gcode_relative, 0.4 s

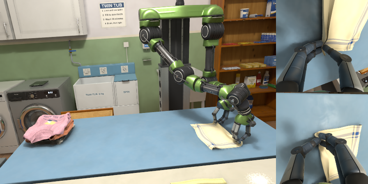R 639 134 879, 12 -26 -96, -1 -97 26, 0, tips 0 -11 144, 12 -1 146, -12 -1 146. L 415 133 877, 1 -33 -94, 1 -94 33, 0, tips 0 10 146, 12 -6 147, -12 -6 146. Base. Camera 1482 -431 1458, -95 7 -31, 9 99 -6

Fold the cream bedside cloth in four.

T1 G91 G1 X-1.8 Y2.3 Z1.7 A-0.5 B0.1 C-0.5 S24.8
T1 M100 (thumb) 0.0 -41.3 14.4
T1 M100 (index) 0.0 43.7 13.0
T1 M100 (middle) 0.0 44.4 12.5
T2 G91 G1 X0.1 Y3.4 Z3.5 A0.5 B-0.4 C0.0 S25.8
T2 M100 (thumb) 0.0 44.5 15.9
T2 M100 (index) 0.0 -42.5 11.1
T2 M100 (middle) 0.0 -39.6 10.8
